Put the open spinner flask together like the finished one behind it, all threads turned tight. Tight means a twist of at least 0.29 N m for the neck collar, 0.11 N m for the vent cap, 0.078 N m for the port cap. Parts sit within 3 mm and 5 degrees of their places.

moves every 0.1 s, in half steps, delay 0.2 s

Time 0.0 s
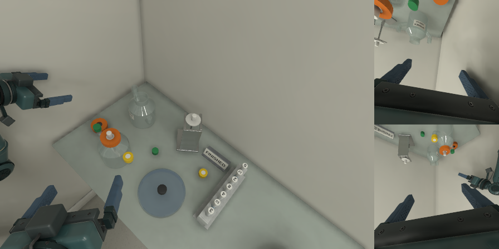C556 R467597282499552586403520487110e506624201 L415634369550554568422494562110e368675316

hold
R500496500 L500496500
R500484500e500484500 L500484500e500484500
R500468500e500466500 L500468500e500466500
R500454500e500456503 L500454500e501454502
R500448500e499452506 L500448500e504450505
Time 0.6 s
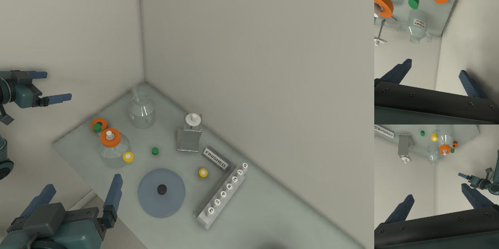C556 R467593282499552586403520487110e506620201 L415630369550554568422494562110e368671317

R500450500e500454503 L500452500e502452503
R500456500e500456500 L500458500e500458500
R500460500e500458500 L500458500e500460500
R500462500e500460500 L500460500e500460500
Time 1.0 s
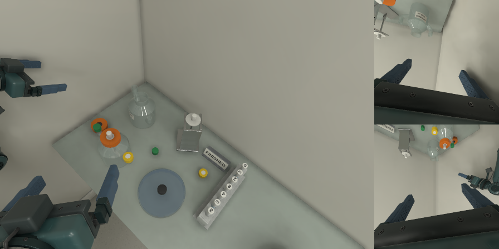C556 R467582282499552586403520487110e506610202 L415619369550554568422494562110e368661317

R500462500e500462500 L500462500e500462500
R500464500e500464497 L500464500e499464498
R500474500e501470492 L500474500e495472494
Le495486494
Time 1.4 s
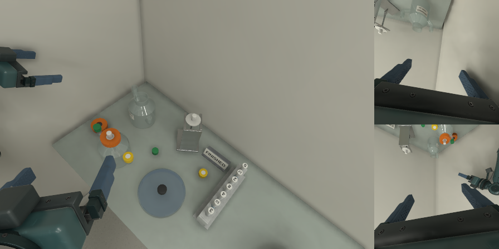C556 R467574282499552586403520487110e506601202 L415611369550554568422494562110e368652317

hold
hold
hold
hold
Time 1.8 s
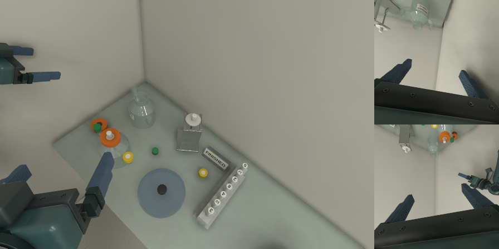C556 R467573282499552586403520487110e506599201 L415610369550554568422494562110e368651316

hold
B502498500
B506494500
B510489500
B514485501
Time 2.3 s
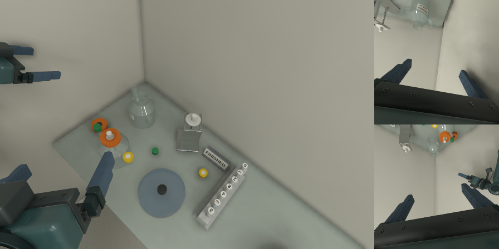C556 R468573282499552586403520487110e507599201 L416609369550554568422494562110e369650317

B517481501
B520478501
B523474500
B526471501
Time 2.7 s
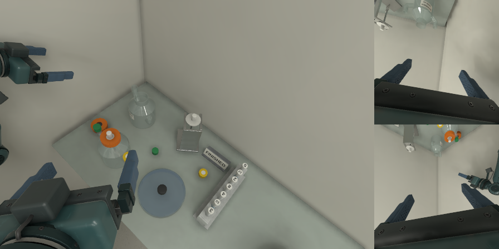C556 R479573283499552586403520487110e518599202 L427609371550554568422494562110e379650318

B529469501
B531467501
B532465501
B533463501
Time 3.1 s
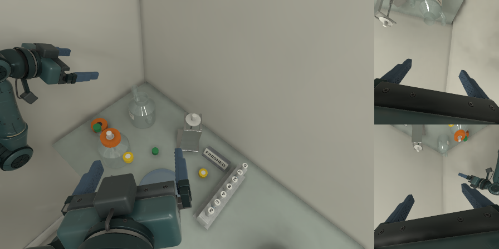C556 R497573286499552586403520487110e536599204 L444610373550554568422494562110e397650320

B534462501
B535462501
B535462501
B535463501
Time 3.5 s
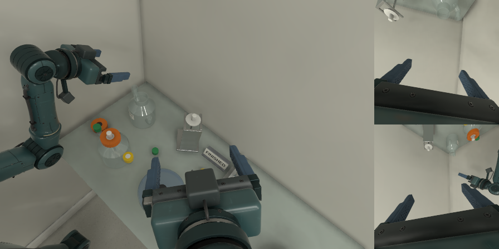C556 R518573288499552586403520486110e558599207 L466609375550554568422494562110e419650322

B534464501
B532465501
B530467501
B528469501
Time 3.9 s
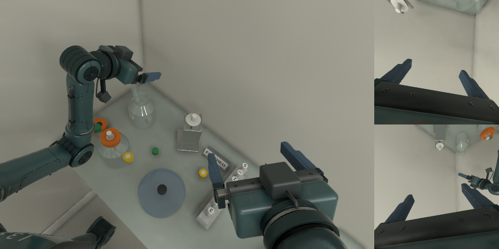C556 R540573291498552586403520486110e580599210 L487610378549554568421494562110e440650324

B526472501
B523475501
B520478501
B516482501
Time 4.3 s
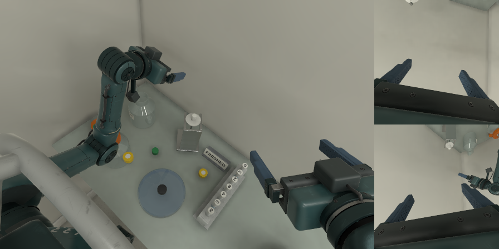C556 R557573293498552586403520486110e597599212 L504610380549554569421494561110e457650326

B513486501
B509490500
B505494500
hold
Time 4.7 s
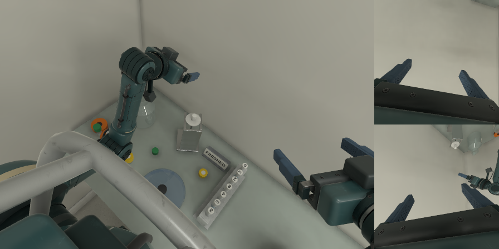C556 R565573294498552586403520485110e605599214 L512610381549554569421494561110e465650327

hold
hold
hold
hold
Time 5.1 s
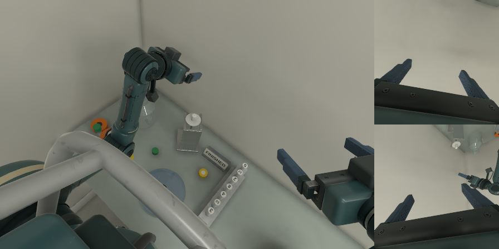C556 R565573294498552586403520485110e606599214 L512609381549554569421494561110e466650327

hold
hold
L514474492502504506460
L528448487506510515460
L534446482515528537460
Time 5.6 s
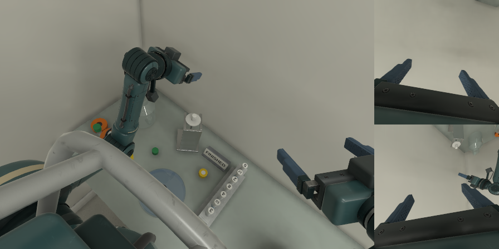C556 R566573294498552586403520485110e606599214 L513609381549554569421493561110e467648328

L531460482523546558460
L522474486529556566460e471432551
L517488490529560566466e450434554
L513498490526564565500e446436548
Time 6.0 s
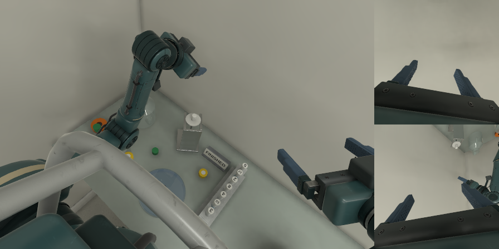C556 R566573294498552586403520485110e606599214 L520599377547561564446462575076e466634338

L513504490525566564500e438430544
L513510490524568559500e424420541
L508520491523570558500e421414534
L507530492523572555500e427424522
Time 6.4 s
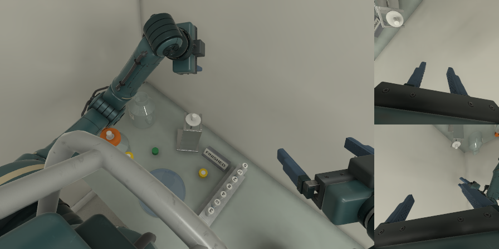C556 R566573294498552586403520485110e606599214 L523599375543571555510435575047e453618348

L507542492522576553500e453454510
L507554492520578550500e475486503
L508566491518580549500
L505578494519582546500
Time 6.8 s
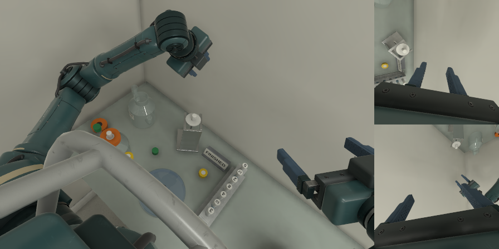C556 R566573294498552586403520485110e606599213 L524606373539580545570442542047e442607351

L504588495518582544500
L502602493518584541500
L502610493516584538500
L501612494515584534500
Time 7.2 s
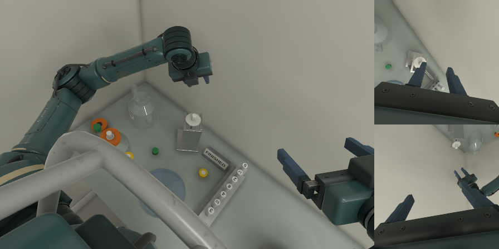C556 R566573294498552586403520485110e606599214 L525624372535588533594470483047e439611351

L501606494513582530500
L502586496509568523500
L500562497506550515500
L500532497503528508500
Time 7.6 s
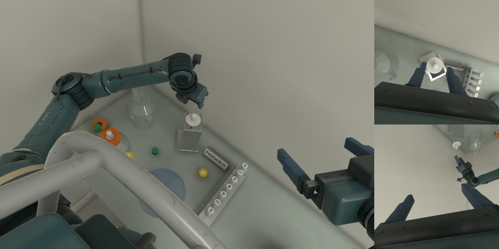C556 R566573294498552586403520485110e606599214 L525647371529593522570495429047e438618350

L499512498
hold
L501498502500500500500
L501498502
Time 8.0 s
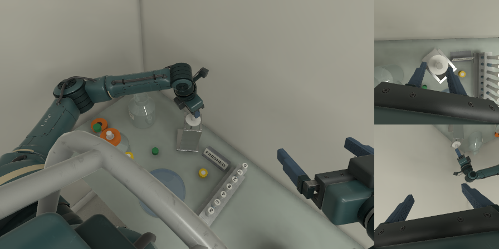C556 R566573294498552586403520485110e606599214 L525654370528594519557500418047e438619349

hold
L502504499
L506522495
L514542492
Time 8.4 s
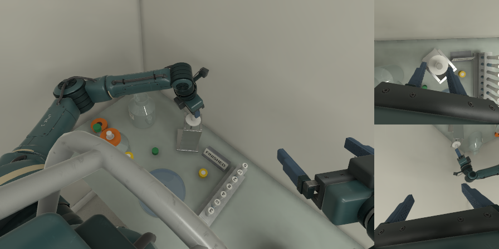C556 R566573294498552586403520485110e606599214 L525654370528594519557500418047e438619349

L514548495
L509544498
L504526502
L501508502
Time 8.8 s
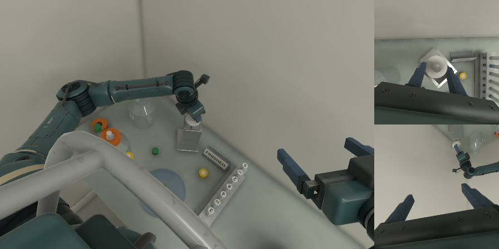C556 R566573294498552586403520485110e606599214 L528662369528594519557500418047e439623348

hold
L500500500500500500460
L498500501500500500460
L500500500500500500460
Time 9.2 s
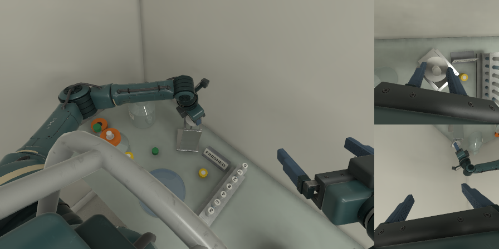C556 R566573294498552586403520485110e606599214 L528664369528594519557500418046e439624348

L500498500500500500467
hold
L500500500
hold
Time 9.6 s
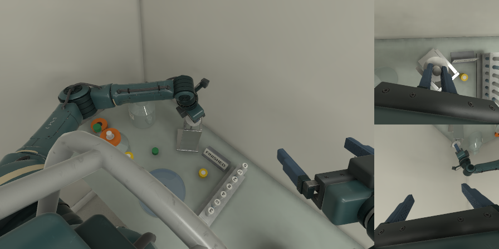C556 R566573294498552586403520485110e606599214 L528664369528594519557500418017e439624348

hold
L500474500
L500446500
L500420500
L499408498
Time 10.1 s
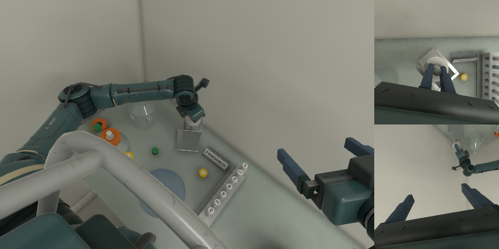C556 R566573294498552586403520485110e606599214 L528660370528594519557500418017e440621349

L500396500
L500392500
L497390500500498500500
L487398502501492502500
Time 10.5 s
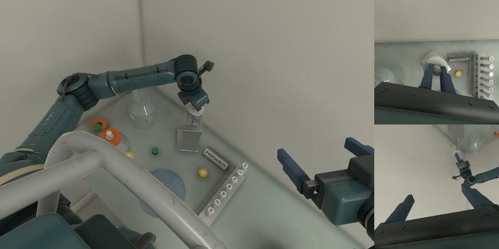C556 R566573294498552586403520485110e606599214 L528640370528594519557500418017e443612350

L452432516500472500500
L414472529500452500500
L391498538498444501500e427498502
L389508538498446501500e419494498
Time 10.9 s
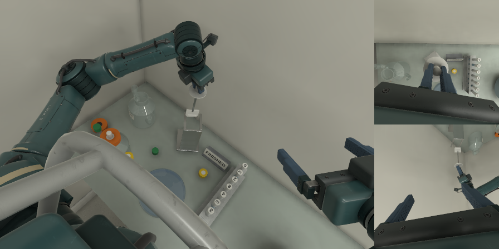C556 R566573294498552586403520485110e606599214 L521622372525594523568500427017e439605351

L392508535498450501500e415488493
L391508534500450500500e419490488
L391508534500450500500e424496484
L395508533500452500500
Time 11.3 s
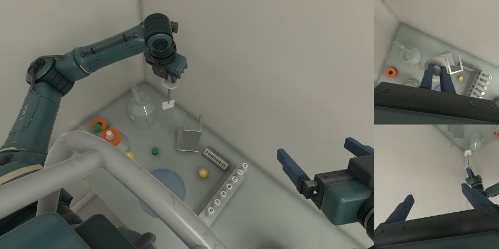C556 R566573294498552586403520485110e606599214 L497623380514594531591500459017e421603350

L413506527501460502500
L437504519501470502500
L467502509500484500500
L490500503500494500500
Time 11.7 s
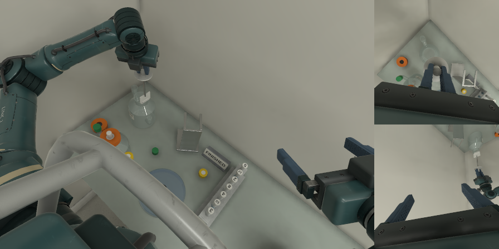C556 R566573294498552586403520485110e606599214 L476625386503594534600500491017e409604346

hold
hold
hold
L501500522
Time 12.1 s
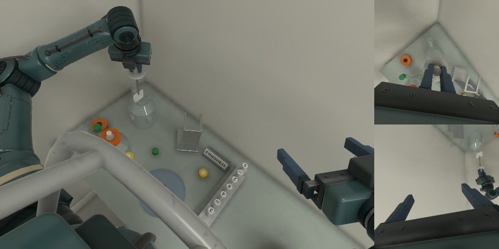C556 R566573294498552586403520485110e606599214 L474625387501594534600500496017e408604346

L502502540
L504510542
L502520536
L501530522
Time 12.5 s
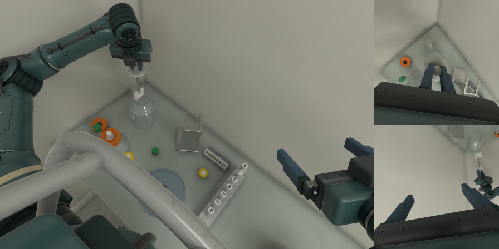C556 R566573294498552586403520485110e606599214 L474625392501594534600500496017e410604347

L500540507
L500552500
L500562500
L500572500
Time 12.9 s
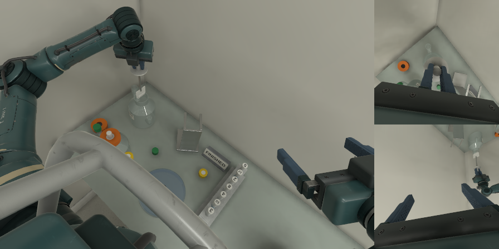C556 R566573294498552586403520485110e606599214 L474633396501594534600500496017e410607347

L500580497
L500582497
L500578500
L500562500
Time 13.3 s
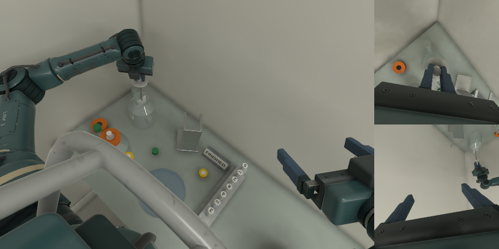C556 R566573294498552586403520485110e606599214 L474649396501594534600500496017e407613345

L500546500
L500534500e496502498
L500526500
L500522500
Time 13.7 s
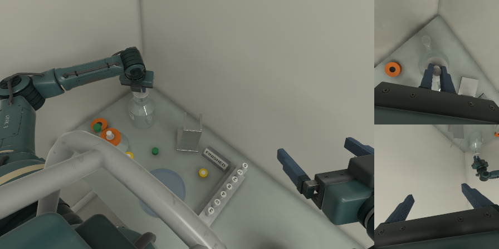C556 R566573294498552586403520485110e606599214 L474662396501594534600500496017e406615344

L499522498
L500514500
hold
hold
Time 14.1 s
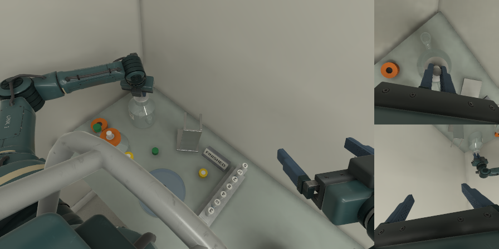C556 R566573294498552586403520485110e606599214 L474666396501594534600500496017e406616344

hold
L500502500500500500522
hold
hold
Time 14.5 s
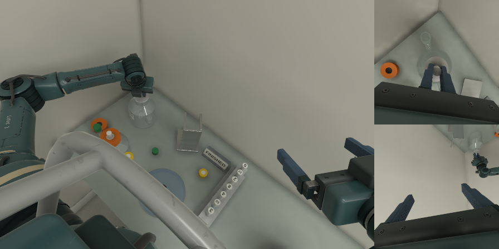C556 R566573294498552586403520485110e606599214 L474667396501594534600500496023e406616344

hold
hold
hold
L500484497
L501454492
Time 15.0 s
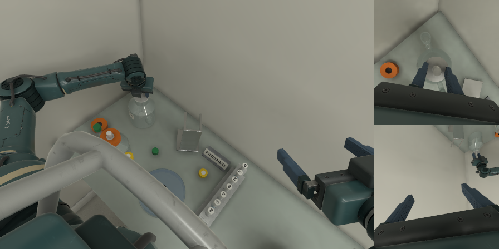C556 R566573294498552586403520485110e606599214 L474667396501594534600500496039e406616344

L518442474500484493500
L549452452499462481500
L573474434497446475526
L584488425494442472500
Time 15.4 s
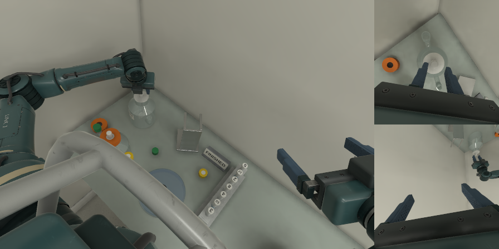C556 R566573294498552586403520485110e606599214 L479657390503594534599494509039e408615345

L586498424491444472500
L587500426489446471500
L589502425487446472500
L589502425487448472500
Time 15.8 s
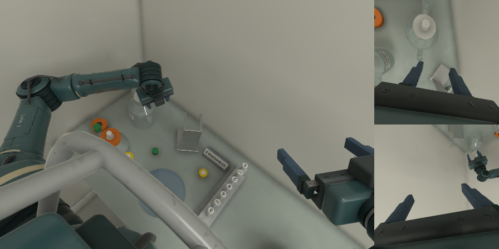C556 R566573294498552586403520485110e606599214 L497655374509595531584476549065e420619348

L586504424487450475500e571522502
L586510424485450476500e575522497
L584520425483450477500
L581534428480452483500
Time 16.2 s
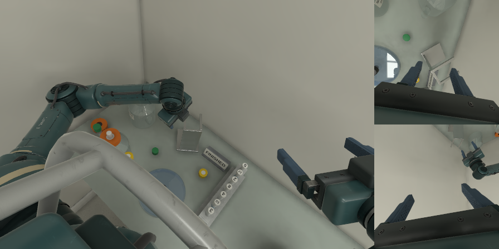C556 R566573294498552586403520485110e606599214 L516656357516595527554469579065e436625348

L573550434480456490500
L565568440479458495500
L552584446478464501500
L542592456480470507500
